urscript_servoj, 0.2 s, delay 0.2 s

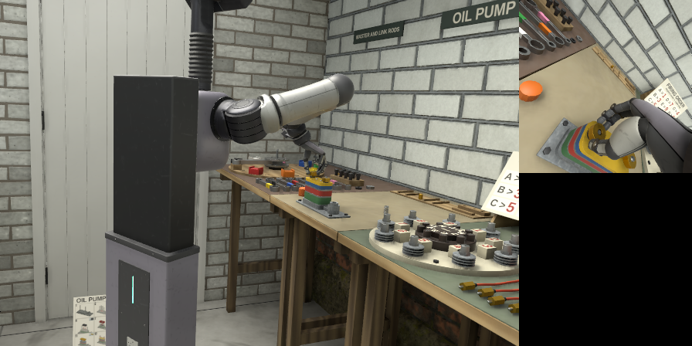R joints 116 33 59 109 -109 -84 117, 513 -106 968, 0 0 -100, 75 -67 0, 23, tips 11 20 105, 20 56 105, 5 55 105, -9 36 46. Torso joints 776. Base. Camera -834 -907 1203, 78 60 -16, 62 -78 6
servoj([2.0232, 0.5818, 1.0236, 1.9060, -1.9044, -1.4576, 2.0500])
rq_move(182)
set_thumb([0.011, 0.020, 0.105])
set_index([0.020, 0.056, 0.105])
set_middle([0.005, 0.055, 0.105])
set_ring([-0.009, 0.036, 0.046])
set_torso([0.776])
set_base([0.000, 0.000, 0.0000])

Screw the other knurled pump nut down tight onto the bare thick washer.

servoj([2.0135, 0.5964, 1.0080, 1.8265, -1.9334, -1.3542, 1.8908])
rq_move(153)
set_thumb([0.012, 0.017, 0.104])
set_index([0.020, 0.062, 0.105])
set_middle([0.005, 0.063, 0.105])
set_ring([-0.009, 0.036, 0.048])
set_base([0.000, 0.000, -0.0001])
